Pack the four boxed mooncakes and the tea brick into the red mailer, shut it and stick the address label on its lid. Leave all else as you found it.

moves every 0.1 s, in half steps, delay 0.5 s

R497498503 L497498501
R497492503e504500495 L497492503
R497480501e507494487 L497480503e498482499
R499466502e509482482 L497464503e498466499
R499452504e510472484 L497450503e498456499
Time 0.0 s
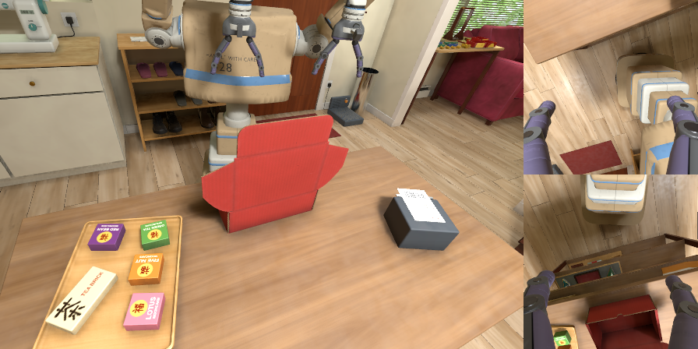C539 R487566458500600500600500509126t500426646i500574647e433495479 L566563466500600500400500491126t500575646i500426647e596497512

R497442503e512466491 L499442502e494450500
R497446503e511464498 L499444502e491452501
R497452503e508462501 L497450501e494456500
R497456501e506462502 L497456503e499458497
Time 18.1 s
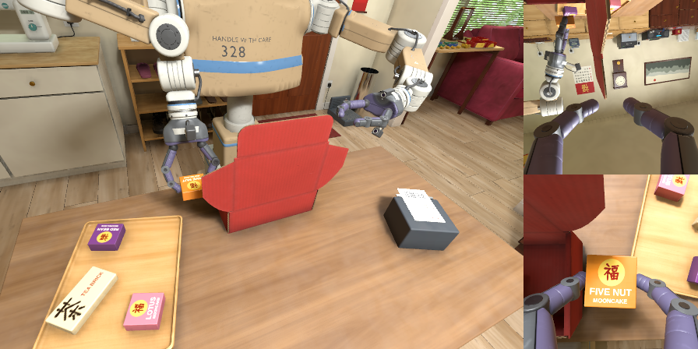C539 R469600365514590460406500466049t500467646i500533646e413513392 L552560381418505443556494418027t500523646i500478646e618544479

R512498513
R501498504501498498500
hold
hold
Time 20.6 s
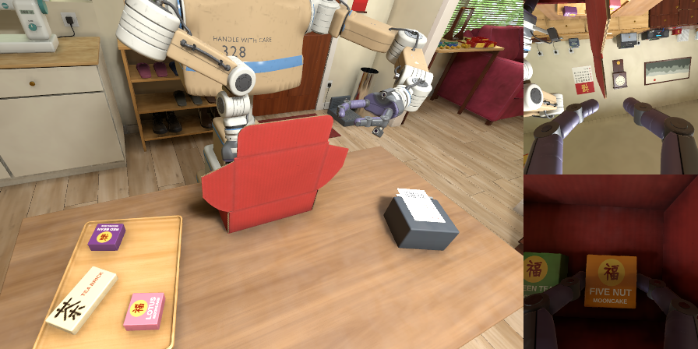C539 R497624385517591461408500460049t500467646i500533646e448527392 L552560381418505443556494418027t500523646i500478646e618543479

R497450501t500497500i500504500
R497420501t500490500i500510500
R492402497t500489500i500511500e481426510
R464410481500504500500t500493500i500507500
R432436459502506501500
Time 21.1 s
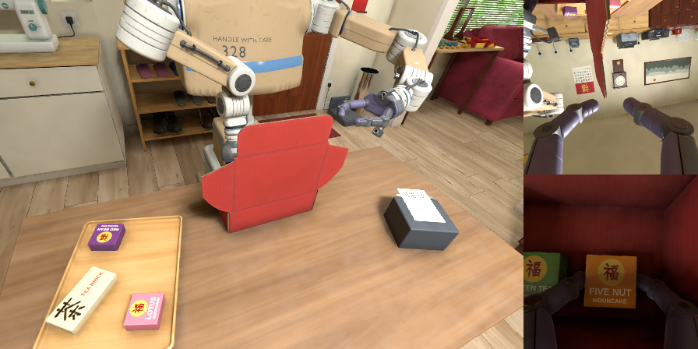C539 R497623385517591461409500460052t500465646i500534647e448527392 L552560381418505443556494418027t500523646i500478646e618544479

R406466442502508501500
R390486432500508500500
R388496431499508502500
R388498433499510502500e387514513
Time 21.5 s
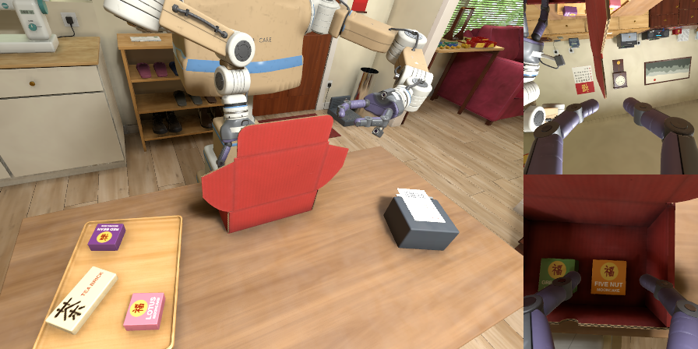C539 R497608385518590461409500459069t500457646i500542647e445515393 L552560381418505443556494418027t500523646i500478646e618544479

R385502434500514500500e397516521
R386506439500518500500
R386512445499520502500
R384516449497524501500
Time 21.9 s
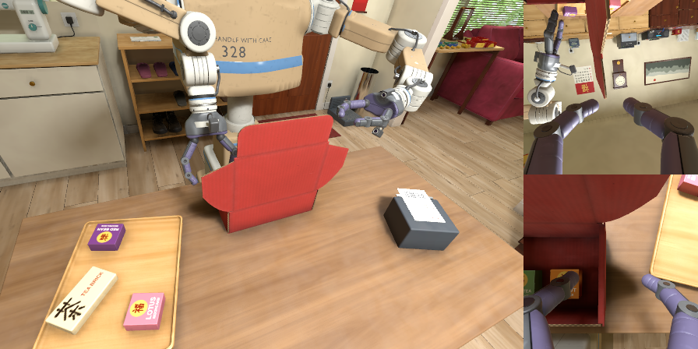C539 R476600371515591461406501465073t500454646i500545647e421510392 L552560381418505443556494418027t500523646i500478646e618544479

R388522452498526499500
R398524458498522499500e452540523
R425522472499514502500
R453520483
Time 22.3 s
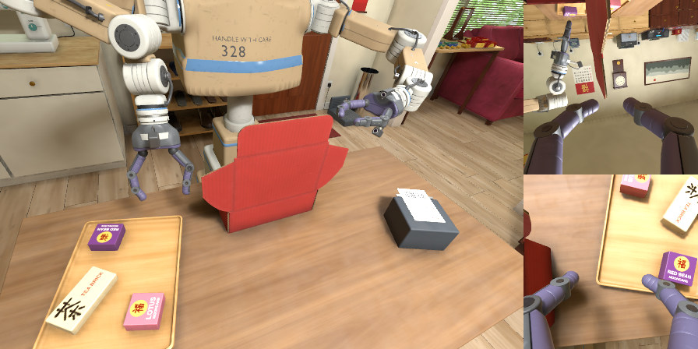C539 R451601357511591460403501475074t500454646i500545647e398514396 L552560381418505443556494418027t500523646i500478646e618543479

R481510493
R496502501
hold
hold
